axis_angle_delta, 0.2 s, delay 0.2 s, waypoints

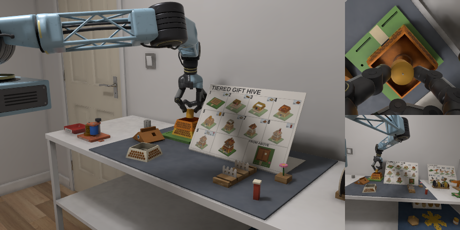R 921 -11 146, 17 15 -97, 67 -74 1, 30, tips 0 -28 175, 30 91 178, 0 25 181, -30 -25 119. Camera -246 -942 443, 73 65 -22, 66 -75 -2

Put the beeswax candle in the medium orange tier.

position: 0.2 -0.2 -1.4; rotation: -0.31 -0.88 -0.37 0.9; gripper: 1.5; thumb: 0.0 0.9 -0.3; index: 0.0 0.1 0.0; middle: 0.0 -1.2 -0.4; ring: 0.0 0.0 0.1
